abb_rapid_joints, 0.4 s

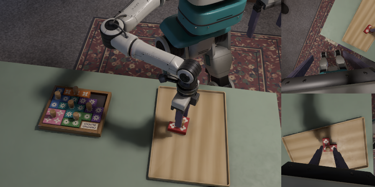R joints 71 68 -74 101 -97 90 -3, 442 -379 68, 0 0 -100, -57 82 0, 44. L joints 114 16 -83 103 116 -98 90, 345 14 282, 0 0 -100, 0 -100 0, 128. Torso joints 343. Base. Camera 1021 -834 1098, -57 28 -77, 44 90 0
T_ROB_R: MoveAbsJ [71.1,68.2,-73.8,101.4,-97.2,90.0,-2.6], vmax, fine, tool0;
T_ROB_R: g_MoveTo 43.6;
T_ROB_L: MoveAbsJ [113.7,16.4,-82.7,103.1,115.6,-97.8,89.9], vmax, fine, tool0;
T_ROB_L: g_MoveTo 128.0;
Set_torso [342.6];
Set_base [0.0,0.0,0.0];

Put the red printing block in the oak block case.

T_ROB_R: MoveAbsJ [68.8,67.9,-74.7,100.8,-98.7,87.0,-2.8], vmax, fine, tool0;
Set_base [-0.1,0.0,0.0];
